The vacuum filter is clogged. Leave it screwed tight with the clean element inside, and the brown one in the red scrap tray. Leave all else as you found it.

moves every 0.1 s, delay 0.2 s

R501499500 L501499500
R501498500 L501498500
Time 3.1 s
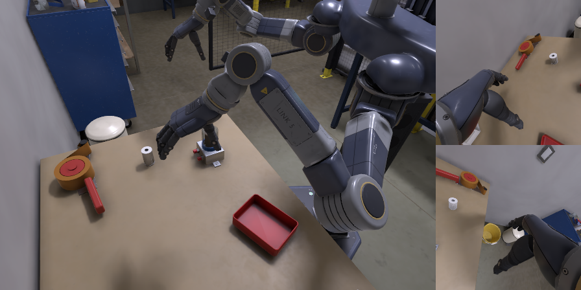C542 R471604481500600500400500497096t515488623i521606624m504606625r487607622l472604602e532595539 L483604364500600500600500504096t515512623i521394624m504394625r487393622l472396602e556598322

R501494501e500494500 L501494501e499494501
R501487501e500488500 L501487501e499488501
R502482501e500483500 L502482501e500483500
R502478500e499480499 L502478501e499479500
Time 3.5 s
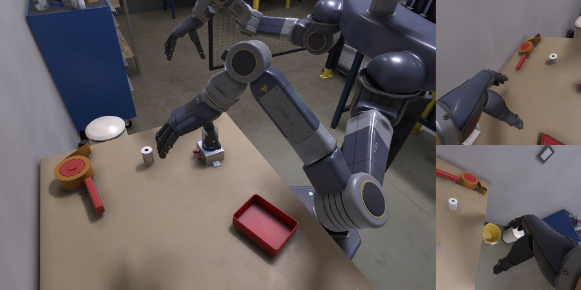C542 R471602481500600500400500497096t515488623i521606624m504606625r487607622l472604602e532594538 L483602364500600500600500504096t515512623i521394624m504394625r487393622l472396602e556597322

R501474500e498477498 L501474500e498477501
R501473500e498476498 L501473500e498476501
R501477500e499478499 L501476500e499477501
R501478500e500478500 L501477500e499478501
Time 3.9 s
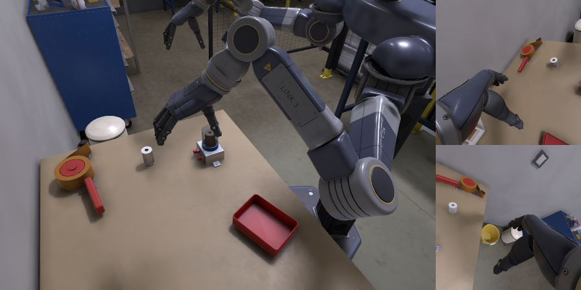C542 R471592481500600500400500497096t515488623i521606624m504606625r487607622l472604602e532585538 L483592364500600500600500504096t515512623i521394624m504394625r487393622l472396602e556588322

R501478501e500478500 L501478500e499478501
R501476501e500477500 L501476501e499477501
R501477501e500478499 L501477501e499478501
R501476500e499478499 L501476501e499477501
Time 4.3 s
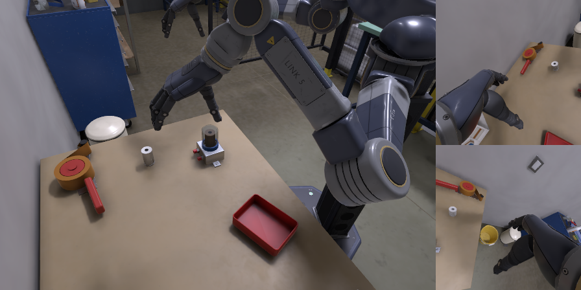C542 R471583481500600500400500497096t515488623i521606624m504606625r487607622l472604602e532575538 L483584364500600500600500504096t515512623i521394624m504394625r487393622l472396602e556578322

R502478500e500479499 L501478500e500478500
R502478500e500478500 L501478500e500478500
R501477501e500478500 L502477500e500478500
R501476501e499477499 L502476501e499477501
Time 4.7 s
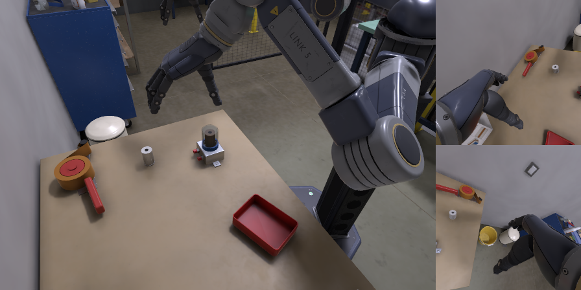C542 R471572481500600500400500497096t515488623i521606624m504606625r487607622l472604602e532565538 L483572364500600500600500504096t515512623i521394624m504394625r487393622l472396602e556568322

R501477500e499478499 L501477501e499478501
R501480500e500479500 L501479500e499480501
R501484500e501482501 L501484500e501483500
R502489501e500489500 L501490500e502488499
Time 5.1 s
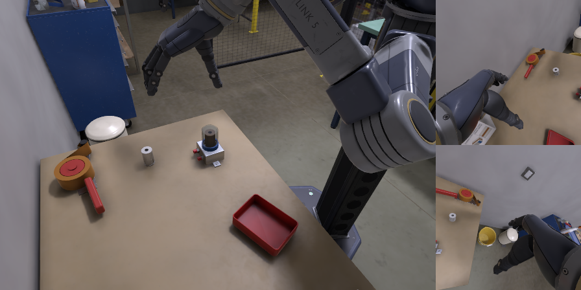C542 R471562481500600500400500497096t515488623i521606624m504606625r487607622l472604602e532555538 L483563364500600500600500504096t515512623i521394624m504394625r487393622l472396602e556558322

Re500496500 L502495501e501495499
L502498501e498500501
hold
hold
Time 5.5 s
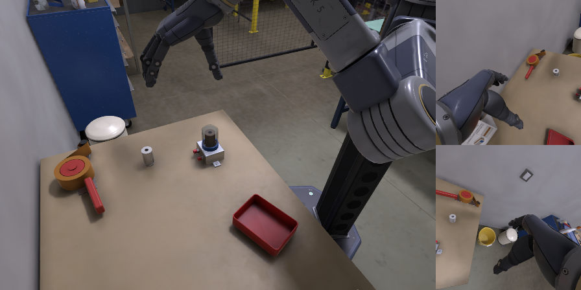C542 R471559481500600500400500497096t515488623i521606624m504606625r487607622l472604602e532550539 L484559364500600500600500504096t515512623i521394624m504394625r487393622l472396602e557553321

R501499500
B500499501
B503495510
B507487526
B512478543
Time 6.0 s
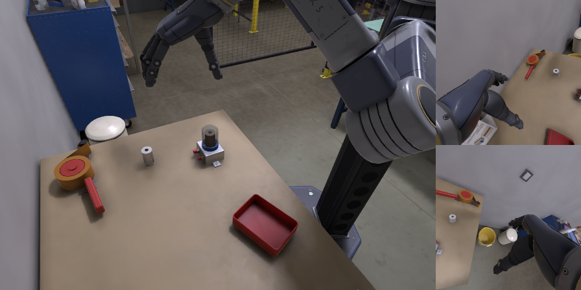C542 R471559481500600500400500497096t515488623i521606624m504606625r487607622l472604602e532550539 L484559364500600500600500504096t515512623i521394624m504394625r487393622l472396602e557553322

B515472556
B518469562
B518469561
B516472555
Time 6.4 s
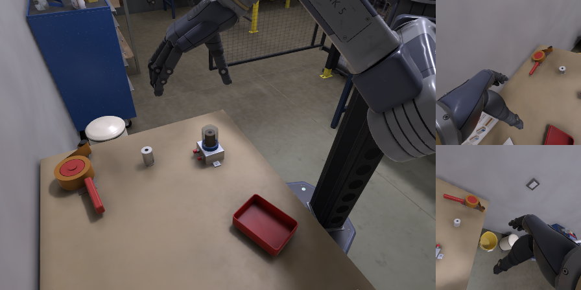C542 R462559472500600500401500485096t515488623i521606624m504606625r487607622l472604602e516550537 L488559357500600500599500515096t515512623i521394624m504394625r487393622l472396602e565553324

B511479543
B507487526
hold
hold
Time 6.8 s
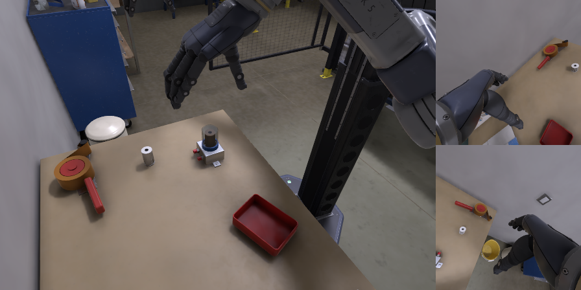C542 R450559459500600500405500469096t515488623i521606624m504606625r487607622l472604602e494550531 L495559351501600500595499531096t515512623i521394624m504394625r487393622l472396602e578553330

hold
hold
hold
hold
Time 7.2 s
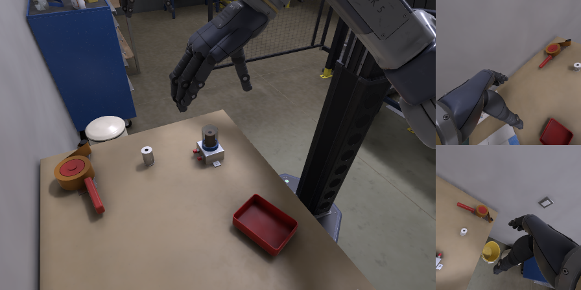C542 R451559457500600500405500467096t515488623i521606624m504606625r487607622l472604602e492550530 L497559349500600500594500533096t515512623i521394624m504394625r487393622l472396602e579553330

hold
hold
hold
R506505497500499500500m500499500 L504506503500502500500t500499500i500501500m500501500r500501500l500501500
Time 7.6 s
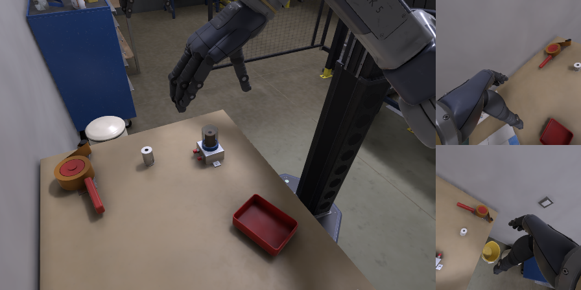C542 R450559457500600500405500467096t515488623i521606624m504606625r487607622l472604602e492550530 L496559350500600500594500533096t515512623i521394624m504394625r487393622l472396602e579553330

R510513494500498500500t500501500m500499500r500498500l500499501 L506515505500503500500i500501500m500501500r500503500l500502501
R514520491500496500500t500506502i500497501m500498500 L508523507500505500500t500491502i500505501m500503500
R519525488500495500500t500503501m500497500r500497500l500498501 L510529509500507500500t500497501i500503501m500504500r500504500l500501501
R523530484500494500500 L513535512500508500500t500498501m500504500l500502502e517529504
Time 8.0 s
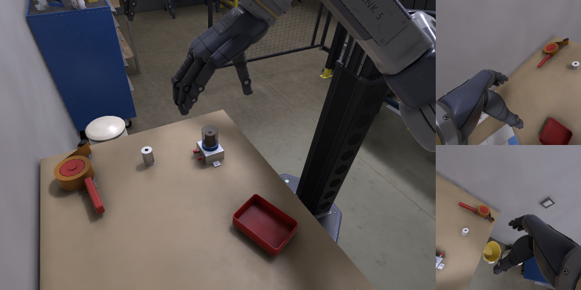C542 R452562456500600500406500466096t515488623i521606624m504606625r487606622l472604602e492552530 L498562350500600500595500531096t515511623i521396624m504394625r488394622l472397603e580556330

R526534482500493500500t500501500i500498500m500497500r500497500l500499501 L515540513500509500500t500499500i500503500m500504500r500504500l500501501e522532506
R527536482500493500500t500506501i500497501m500499500r500498500l500499501 L515543513500510501500t500495501i500503501m500501500l500503502e524534509
R528537481499493500500t500502500i500497500m500497500r500497500l501500500 L515544514500510501500t500485502i500507501m500502500r500505500l500504502
R528537481499493500500t500508501i500495501l500498501e505521496 L515544514500510500500t500498500i500501500m500501500l500503502
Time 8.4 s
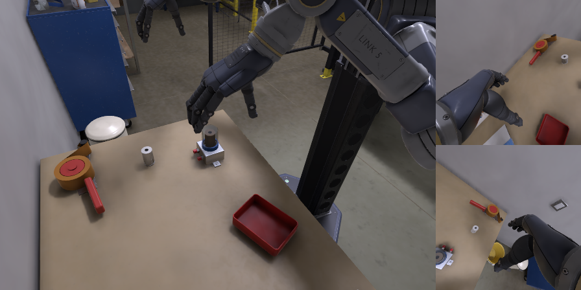C542 R461575449500600501409500458096t515492624i521602625m504603625r488603622l472602603e493560529 L502577355501600500598499519094t515507624i521399625m504399625r488399622l472399604e588568332

R527537482500493500500t500500499i500498500m500497500r500497500l500498501e505519495 L515544514500510500500t500489502i500507501m500505501r500505500l500504502
R527537482500493500500t500506501i500499500l500497502e505520493 L515544514500510500500t500505498i500499499m500503500l500501500
R528537481500493500500t500514501i500494501m500495500r500497500l500497502e505521492 L515544514500510500500t500501499i500502499m500505500r500504500l501504502
R527537481500493500500t500502500i500501500m500499500e505519492 L514542514500509500500t500505498i500500499m500504500
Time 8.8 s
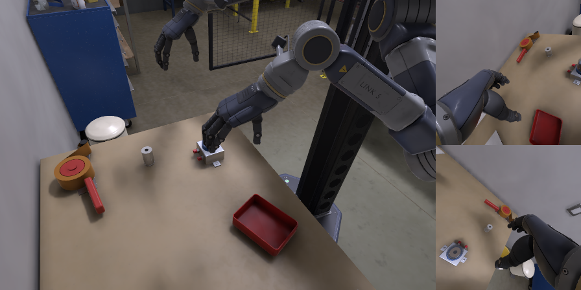C542 R472591440500600500414500449085t515498625i521598626m504600625r488600622l472600604e495570527 L509597361500600500600500504082t515499626i521404626m504401625r488404622l472403606e599584339

R527538482500492500500t500509500i500496500m500497500r500496500l500497501 L514539513500509500500t500499499i500503500m500505500r500504500l500502501
R525538483499492500500t500493499i500501499m500497500 L512533511500508500500t500497500i500504500m500505500
R522537485499492500500t500497499i500499499m500495500r500496500 L510527509500506500500t500496500i500504500l500502501
R518533489500492500500i500499499l500498501 L507520507500504500500t500490500i500505500
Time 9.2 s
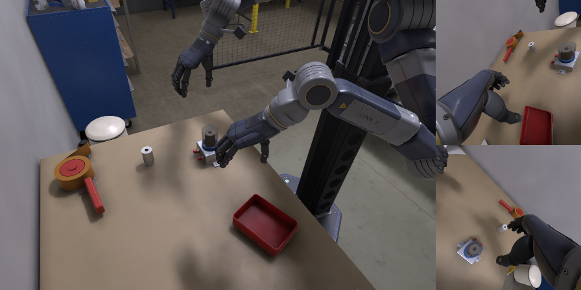C542 R484608432500600500421500439077t515505625i521596626m504597625r488597622l472597606e497578523 L515616366500600500599500489079t515500625i521406625m504407626r488408622l473407608e610595349

R513529493500492500500t500500499i500497499m500496500r500496500l500497502e506509501 L505514505500503500500t500498500i500501500l500501500
R507522496500493500500t500500499i500498500m500499500 L503507503500502500500t500490500i500506500m500504500
R503515499499495500500t500511501i500495501m500496500r500498500 Lt500503500i500499500m500501500
R501507501499497500500t500501500i500498500m500499500
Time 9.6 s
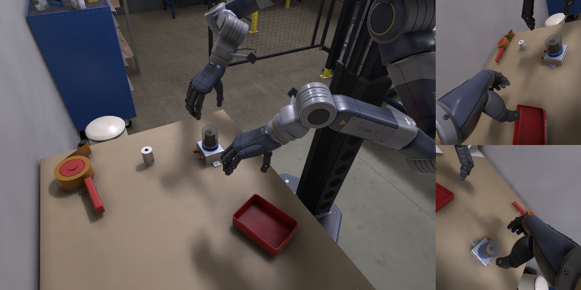C542 R492623426500600500429500430075t515502624i521593625m504592625r488593622l472595607e501585522 L518625369500600500598500482067t515492625i521412626m504410625r488410622l473409609e616599355

Lm500498500
R501499501
hold
hold
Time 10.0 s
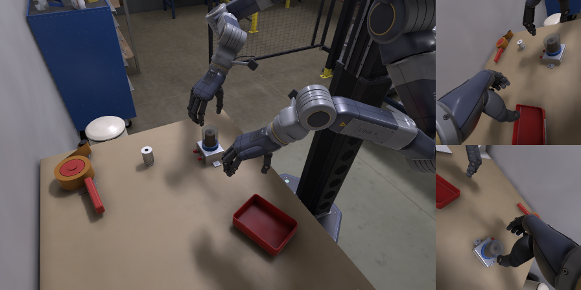C542 R492627426500600500433500426069t515506625i521590625m504590625r488591622l473591608e502586524 L518626369500600500598500481069t515494625i521411626m504411625r488410622l473412610e616600355

hold
L501499501
R501499501 L502499501
hold
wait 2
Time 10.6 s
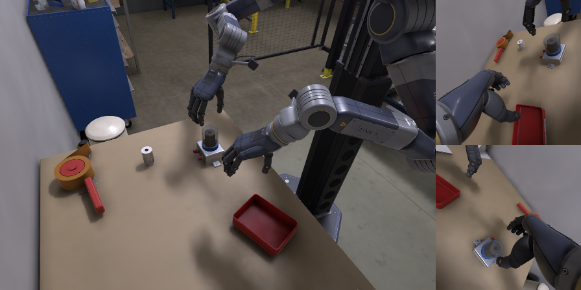C542 R492627426500600500432500426071t515504624i521590625m504590625r488591622l473591608e502587523 L518626369500600500598500482070t515495625i521411626m504411625r488410622l473412610e616600355

R501500501500523500500
R501501501501546500500e504521459
R502501500500554500500
R501500500500553501500e506514446
R502500502501540501500
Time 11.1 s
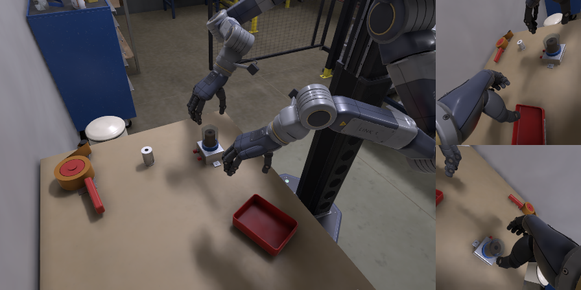C542 R492627426500600500412500452071t515504624i521590625m504590625r488591622l473591609e503591515 L518626370500600500598500481070t515495625i521411626m504411625r488410622l473412610e616600355

R501500502501526500500
R500500502500519500500
R501500501500518500500e501498482
R502500500500517500500e479472483
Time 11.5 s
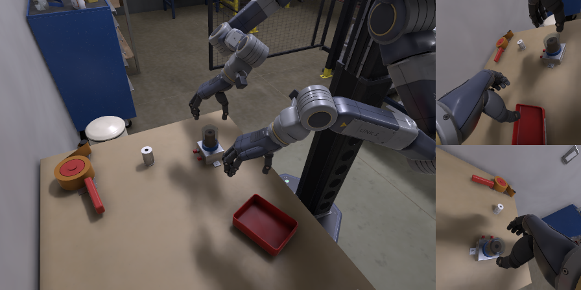C542 R493627426500600500401500510071t515504624i521590625m504590625r488591622l473591609e506596498 L518626369500600500598500481070t515495625i521411626m504411625r488410622l473412610e616600355

R501500501500518500500e468454483 Le499497496
R499500503501526500500e470445476
R500500502501536500500e479444468
R500498502500536500500e489456470
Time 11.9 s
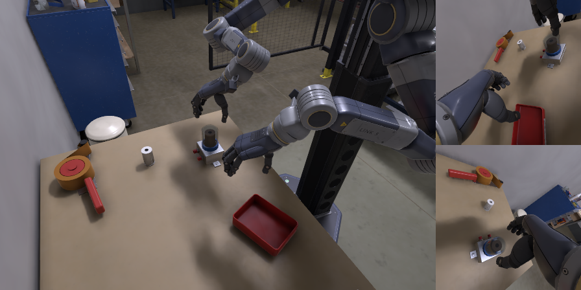C542 R493628426500600500407500536071t515504624i521590625m504590625r488591622l473591609e499586491 L518626369500600500598500482070t515495625i521411626m504411625r488410622l473412610e616599355

R500498501500521500500
hold
R501500502500501499500
hold
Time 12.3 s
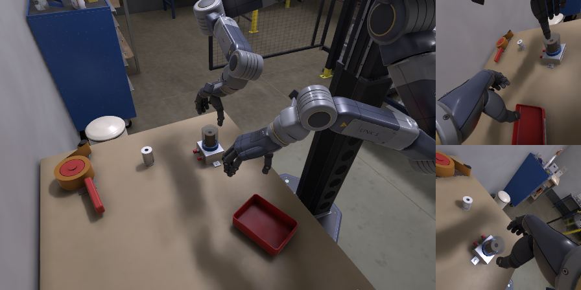C542 R492628426499600500431499573071t515504624i521590625m504590625r488591622l473591609e494569480 L518626369500600500598500481070t515495625i521411626m504411625r488410622l473412610e617599355

R501502502e499496500
R501509502e498493499
R501517503t500501500i500499500m500499500r500499500l500501500e499496499
R501524503e502505500
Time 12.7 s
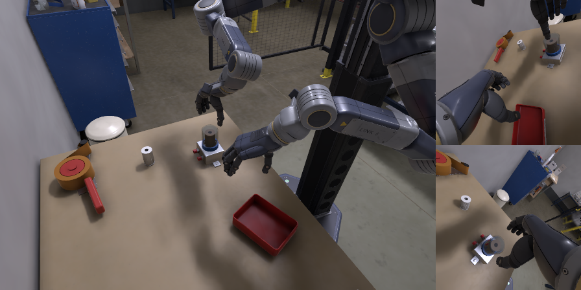C542 R493628426500600500432500573071t515504624i521590625m504590625r488591622l473591609e493569480 L518626369500600500598500481070t515495625i521411626m504411625r488410622l473412610e617599355

R501527503t500502500i500498500r500497500l500498501e504511501
R501528503t500511500i500494500m500497500r500497500e505513500
R501526503t500504500i500496500m500496500r500496500l500496501e505511499
R500520501t500511500i500494500e504508499
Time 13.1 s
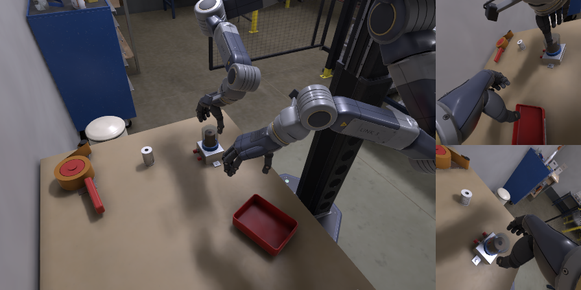C542 R493638427500600500432500573070t515504624i521589625m504589625r488590622l472592608e494570479 L518626369500600500598500481070t515495625i521411626m504411625r488410622l473412610e617599355

R500514501t500498500i500500501e503506499
R501507501i500501500l500500499
Rt500495500l500500499
Rl500500499
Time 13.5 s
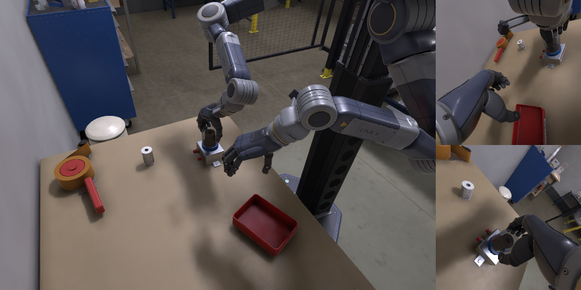C542 R493647427500600501432500573057t515513624i521584625m504586625r488586622l473585610e496574479 L518626369500600500598500481070t515495625i521411626m504411625r488410622l473412610e617599355

Rt500506500i500494500m500494500r500494500l499503498
Rt500512500i500487500m500488500r500488500l498498498
Rt500512500m500488500r500488500
R501499501t500504500i500497500m500501500r500497500l499498498
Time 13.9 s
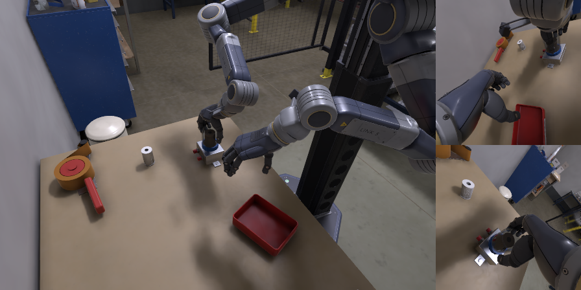C542 R493648427500600501432500573060t515510624i521584625m504584625r488585622l474581611e496574478 L518626369500600500598500481070t515495625i521411626m504411625r488410622l473412610e617599355

Rt501520497i499491499m500499499
Rt503536490i499483497m500494498
Rt504540487i499478496m500490497
Rt504541485i499473494m500486496r500499500l500499500
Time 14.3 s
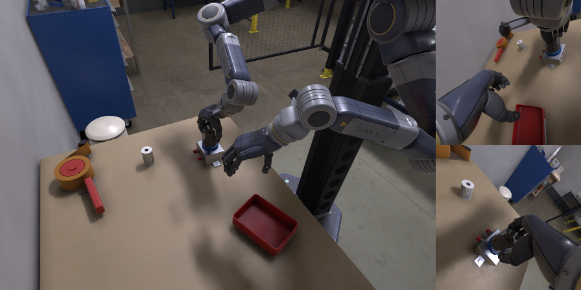C542 R493648427500600500432500573051t515515625i521581626m504580626r488576622l472579609e496574479 L518626369500600500598500481070t515495625i521411626m504411625r488410622l473412610e617599355

Rt503539486i499471494m501485496r500496500l500495500
R500499502499500500500
Rl500497500
hold
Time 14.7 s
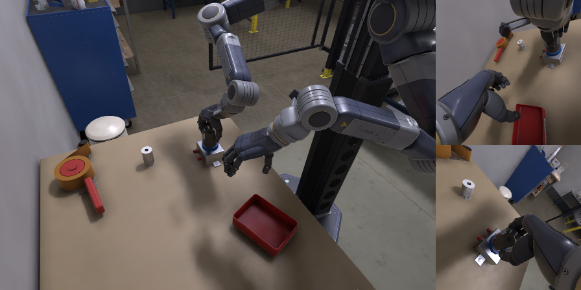C542 R493648427500600500432500573047t515518624i521582625m503580625r488576622l472578609e496574478 L518626369500600500598500482070t515495625i521411626m504411625r488410622l473412610e617599355

R500499502500493500500
R500499501500473500500e491488511
R499499501500455500500
R499499500499447500500e484476528
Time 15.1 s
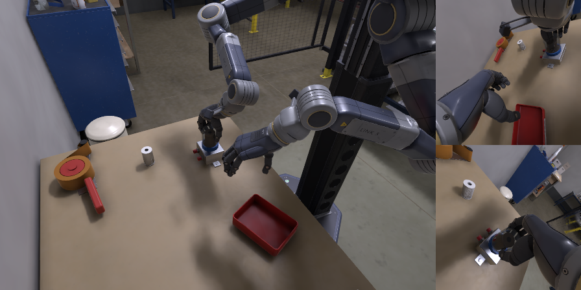C542 R493648427500600500429500571047t517518624i521582626m503579625r488573622l472575609e496574479 L518626369500600500598500481070t515495625i521411626m504411625r488410622l473412610e617599355

R499499499499445500500t499540486m502487497
R500499499500444500500e486468534
R500499499500445500500e489465532
R501499500499446500500e492463532
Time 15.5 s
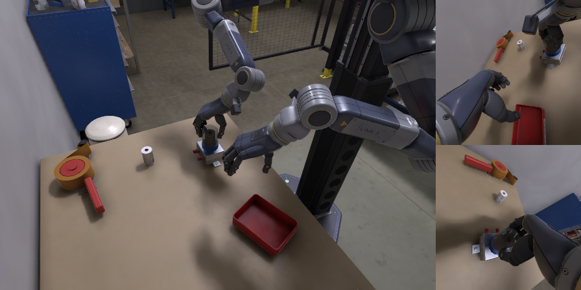C542 R493648427500600500400500506047t515518624i521581626m503579625r488573622l472575609e490565490 L518626370500600500598500481070t515495625i521411626m504411625r488410622l473412610e616599355

R501499500499446499500t506540486i499474495e496470535
R501499499500446499500
R502499499500446499500
R502499499499446499500t507539487i499475495
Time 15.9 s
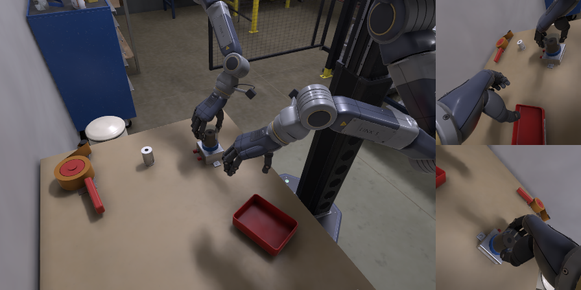C542 R492648428500600500421500439047t512518624i521581626m504580625r488573622l472575609e486551504 L518626370500600500598500481070t515495625i521411626m504411625r488410622l473412610e616599355

R502499498499446499500
R503498497499446499500e503483469
R504498497500446499500e502500475
R505498499501446499500t506540487i499478495m501489497e499519484
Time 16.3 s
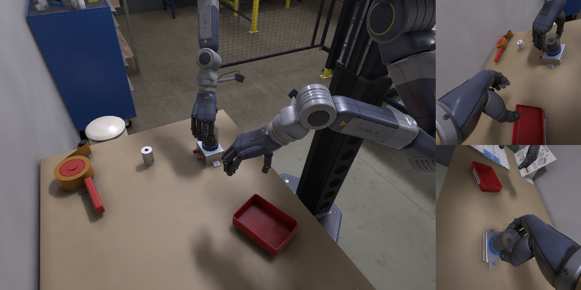C542 R492648428499600500500500400048t513517624i521580626m504579625r488573622l472575609e487535500 L518626370500600500598500481070t515495625i521411626m504411625r488410622l473412610e617599355

R505498499500446499500e498533490
R505499499500446499500t506539488e500540486 Le499501500
R505499500501447500500m500490498e504541478
R505499500501447500500e509533467
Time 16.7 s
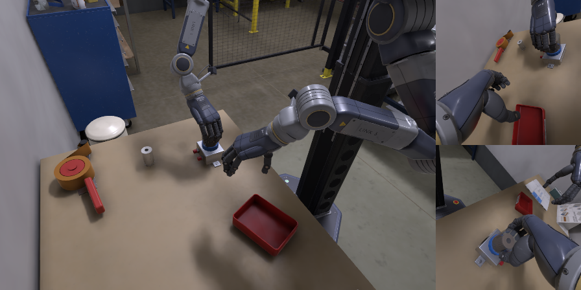C542 R492647427499600499573500431048t514516624i521580626m504578625r488573622l472575609e487541493 L518626369500600500598500481070t515495625i521411626m504411625r488410622l473412610e617599355

R505499501501447499500e513526457
R505499501501446499500
R504499501500446500500
R504499502500446500500
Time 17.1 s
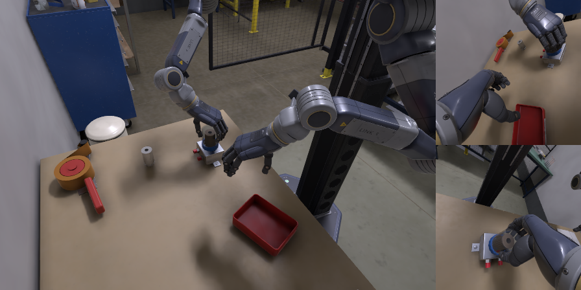C542 R492647427499600500600501505048t514516624i521580625m503578625r488573622l472575609e490554481 L518626369500600500598500482070t515495625i521411626m504411625r488410622l473412610e617599355

R504499502501453500500t503526494i499485498m501493498
R503499502501474500500t500506500i500497500m500499500
Rt499499500i500501500m500501500r500501500l500501500
Rt499498500i500502500m500503500r500503500l500503500
